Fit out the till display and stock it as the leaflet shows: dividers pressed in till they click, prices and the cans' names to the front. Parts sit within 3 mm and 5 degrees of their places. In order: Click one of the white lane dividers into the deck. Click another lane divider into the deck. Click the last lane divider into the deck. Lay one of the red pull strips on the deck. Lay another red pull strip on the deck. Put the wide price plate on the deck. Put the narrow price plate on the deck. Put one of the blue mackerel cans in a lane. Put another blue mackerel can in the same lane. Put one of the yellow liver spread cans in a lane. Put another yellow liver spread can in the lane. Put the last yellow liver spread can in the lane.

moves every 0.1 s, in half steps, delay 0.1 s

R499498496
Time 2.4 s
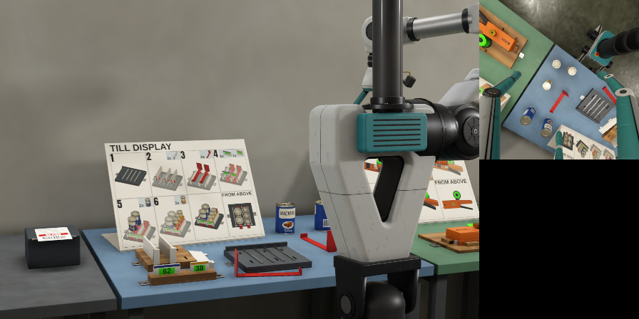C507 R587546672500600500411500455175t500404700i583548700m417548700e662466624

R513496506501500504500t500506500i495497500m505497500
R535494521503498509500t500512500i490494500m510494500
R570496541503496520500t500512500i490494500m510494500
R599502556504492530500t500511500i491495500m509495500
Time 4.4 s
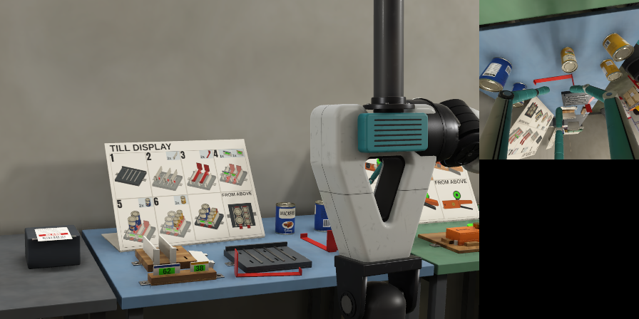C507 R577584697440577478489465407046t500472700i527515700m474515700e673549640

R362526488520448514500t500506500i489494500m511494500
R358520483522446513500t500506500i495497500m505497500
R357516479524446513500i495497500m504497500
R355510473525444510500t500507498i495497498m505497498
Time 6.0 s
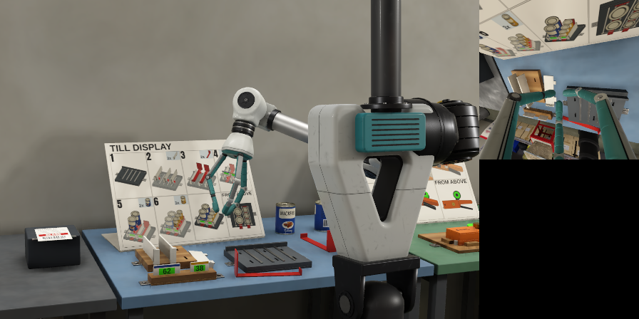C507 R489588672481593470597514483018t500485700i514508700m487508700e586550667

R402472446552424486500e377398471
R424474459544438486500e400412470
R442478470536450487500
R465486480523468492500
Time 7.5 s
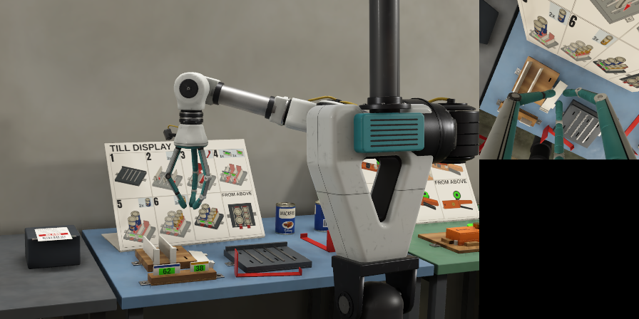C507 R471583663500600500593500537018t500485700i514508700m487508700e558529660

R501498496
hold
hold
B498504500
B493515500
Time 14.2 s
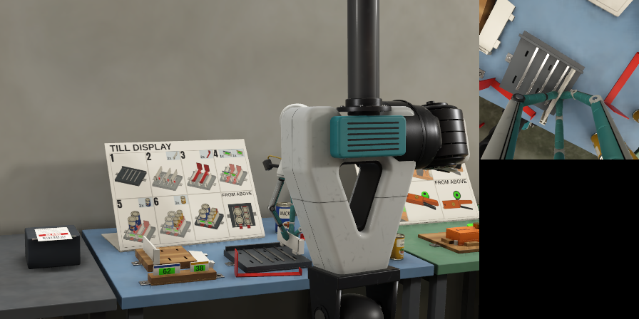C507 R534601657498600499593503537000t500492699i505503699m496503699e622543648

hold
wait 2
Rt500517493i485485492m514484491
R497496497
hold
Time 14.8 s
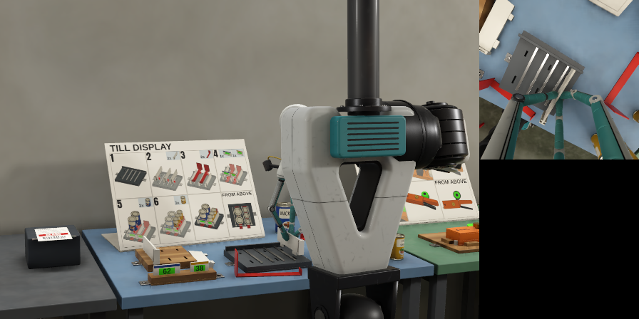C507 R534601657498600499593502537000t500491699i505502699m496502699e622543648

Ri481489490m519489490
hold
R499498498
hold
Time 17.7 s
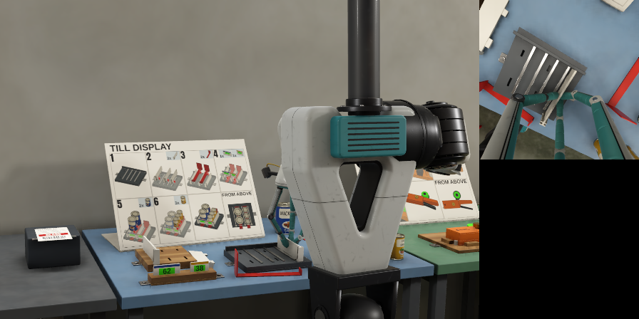C507 R533606657499600501593501536000t500493698i503504698m497504699e622545648

hold
R500510500
R500502500
R500498500
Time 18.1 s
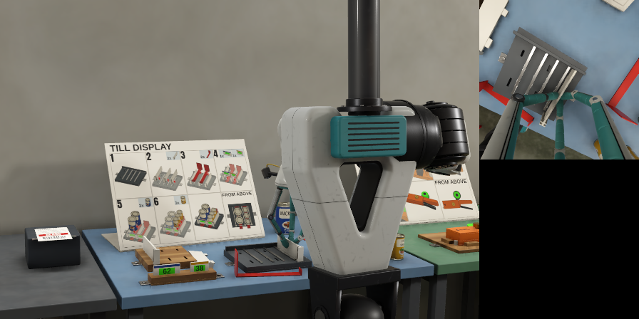C507 R533606657499600501593501536000t500493698i503504698m497504699e622545648

R501494497
R501494497
hold
hold
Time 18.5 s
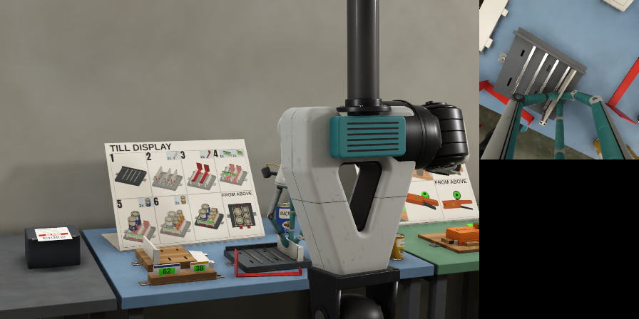C507 R534606657499600500593501536000t500493698i503504698m497504699e622545648

Rt500514495i483489492m517489492
R499494498t500501500i500500501m501500500
R499492498t500499500i501501500m499501500
R499490498t500499499i501501499
R499474498t500499499i501501499m499500499
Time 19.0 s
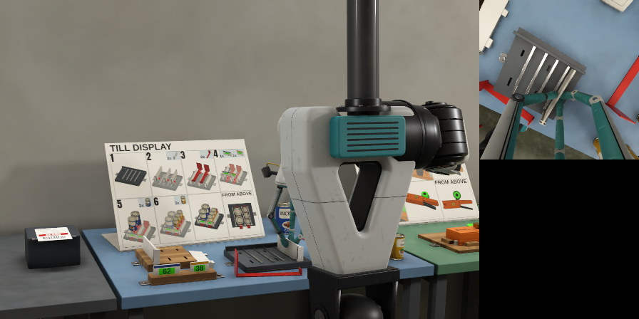C507 R534605657499600500593501536003t500491699i505505700m495505700e622545648

R494454496t500499499i502501499m498501499
R469438492t500495500i506502500m494503500
R438432488t500494501i506502501m494503501
R402446482t500496501i505502501m495502501e408468528
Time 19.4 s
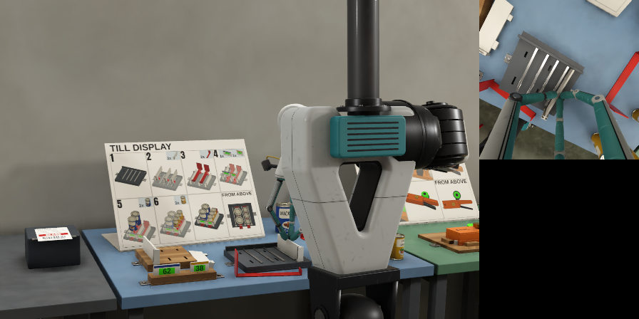C507 R533600657499600500593501536008t500488698i508506698m492506699e620543649

R380464479t500500501e387464528
R368482475m498500500e376470523
R364490476i501500500
R362494475
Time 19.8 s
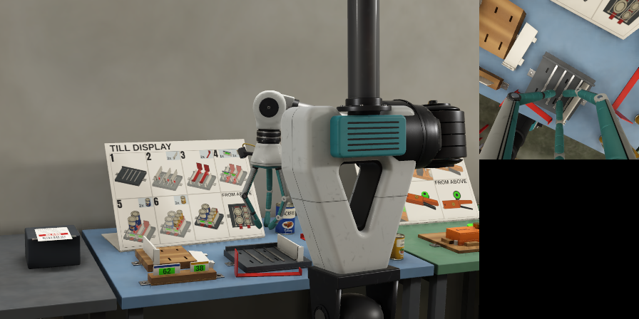C507 R515593654499600500593501536017t500485699i513508699m487508700e603537653

R362492475
R363494474t500499500
R363492474
R363494474500500500500
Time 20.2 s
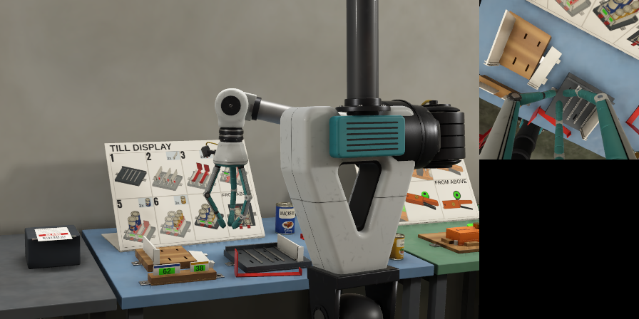C507 R493592650500600500593500536018t500485699i513508699m487508699e580536654

R362494475
R362494475
R364498476
R372510475503500501500
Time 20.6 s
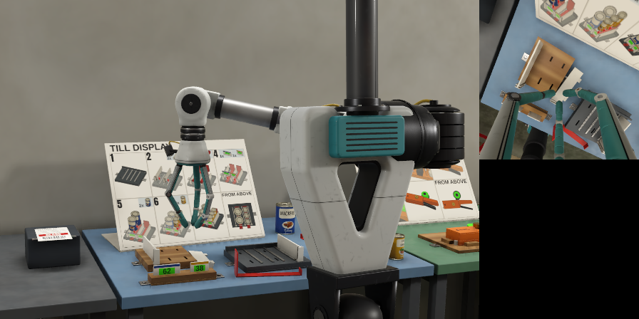C507 R470591647500600499593500536018t500484699i513508699m487508699e558533648

R384526478
R417546483
R452562490
R482562496
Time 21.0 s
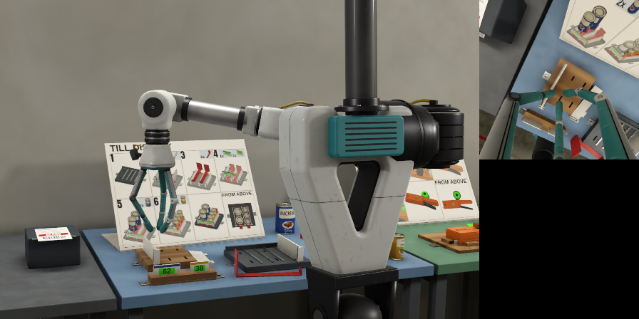C507 R451595643501600499593500536018t500484699i513508699m487508699e539532639

R495550498
R497530499
hold
hold
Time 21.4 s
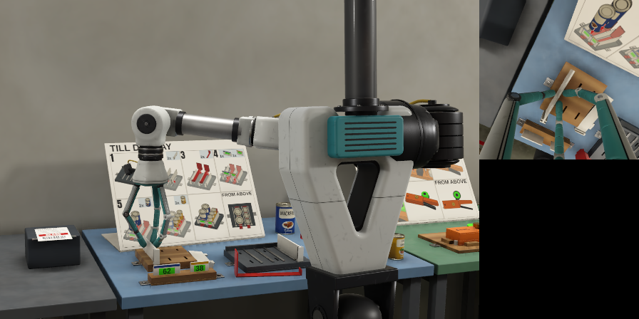C507 R449604643500600500593500536018t500484699i513508699m487508699e538536638

hold
hold
R501498496t500502500i498499500m502498500
Rt500504500i496498500m504497500
Rt500504500
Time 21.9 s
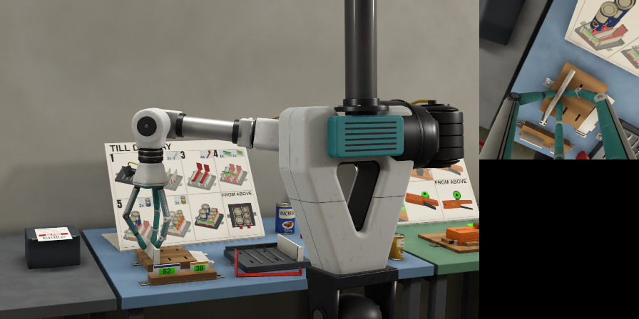C507 R449605643500600500593500536016t500485699i512507699m487507699e538537638

R501498496t500504500i496498500m504498500
Rt500504500i496497500m504498500
Rt500504500m504498500
Rt500499500i496497500m505497500
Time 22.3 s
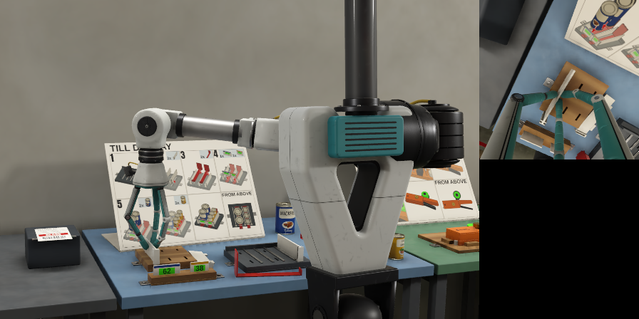C507 R449605643500600500593500536006t500490700i508505700m492505700e538537638

Rt500499500i500499500m505497500
Rt500502499i498499499m502498499
Rt500510497i491495496m508495496
Rt500516494i483491492m515491491
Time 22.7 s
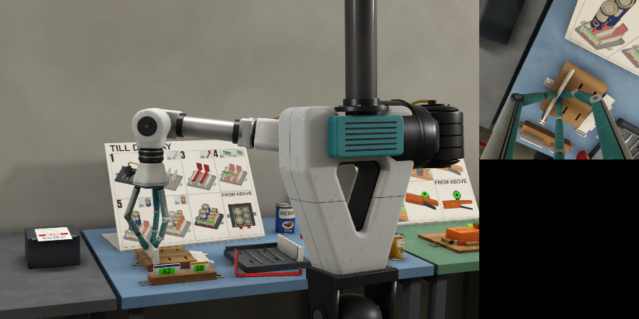C507 R449605643500600500593500536004t500489700i507504700m495504700e538537638

Rt500518493i480488490m520488489
Rm519487490
Rt500515494
hold
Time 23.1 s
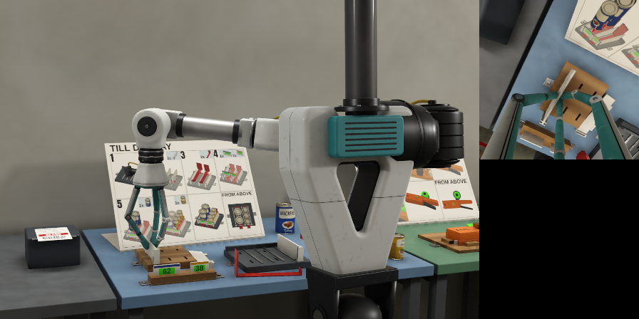C507 R449605643500600500593500536000t500492699i505504699m496504699e538537638

Rm518488491
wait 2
R501478497
R508458499
R542446504
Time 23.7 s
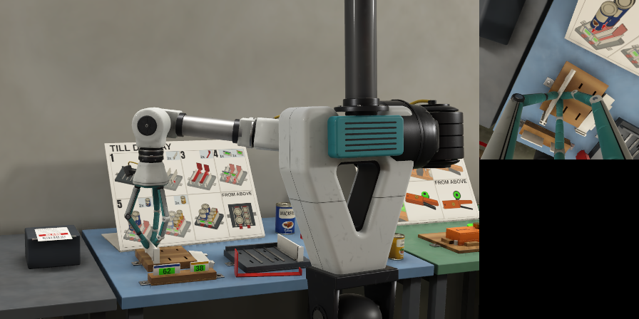C507 R449603643500600500593500536000t500492698i504504699m496504699e538537638

R581452507
R613466513
R631480515
R639490516
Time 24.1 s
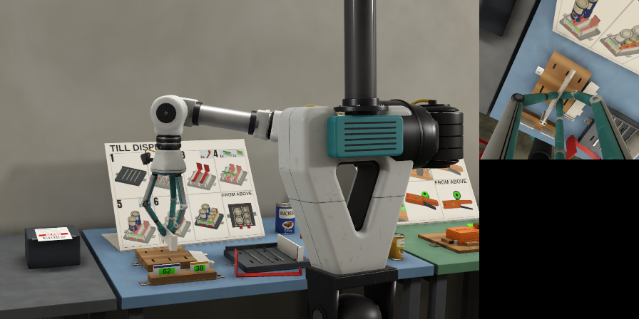C507 R461596645499600501593500536000t500492698i504504699m496504699e548534644

R641494515e633520540
R641496515
R641496514499498498500
R639496514
